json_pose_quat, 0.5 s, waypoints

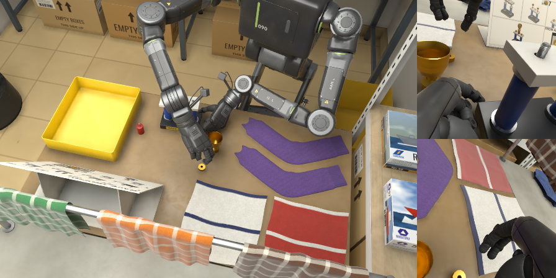R 559 -18 102, 1 2 -100, 37 93 3, 40, tips 15 19 124, 24 75 125, 7 74 125, -10 40 66, -22 39 60. L 404 -122 19, 30 -70 -64, -92 -39 0, 61, tips 15 5 124, 15 -98 125, 6 -44 74, -10 -40 66, -21 -39 60. Base. Camera 1099 304 1173, -47 -26 -84, -50 87 1
{"right": {"position": [0.559, -0.018, 0.102], "rotation": [0.002, 0.190, 0.982, 0.013], "gripper": 0.040, "thumb": [0.015, 0.019, 0.124], "index": [0.024, 0.075, 0.125], "middle": [0.007, 0.074, 0.125], "ring": [-0.010, 0.040, 0.066], "little": [-0.022, 0.039, 0.060]}, "left": {"position": [0.404, -0.122, 0.019], "rotation": [0.232, 0.756, -0.499, 0.354], "gripper": 0.061, "thumb": [0.015, 0.005, 0.124], "index": [0.015, -0.098, 0.125], "middle": [0.006, -0.044, 0.074], "ring": [-0.010, -0.040, 0.066], "little": [-0.021, -0.039, 0.060]}, "base": [0.000, 0.000, 0.000]}

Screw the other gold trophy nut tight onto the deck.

{"right": {"position": [0.561, -0.016, 0.039], "rotation": [0.000, 0.175, 0.984, 0.017], "thumb": [0.015, 0.018, 0.124], "index": [0.023, 0.075, 0.125], "little": [-0.021, 0.039, 0.059]}, "left": {"position": [0.405, -0.122, 0.019], "thumb": [0.014, 0.005, 0.124], "index": [0.014, -0.099, 0.125], "middle": [0.006, -0.044, 0.073], "little": [-0.021, -0.039, 0.059]}}
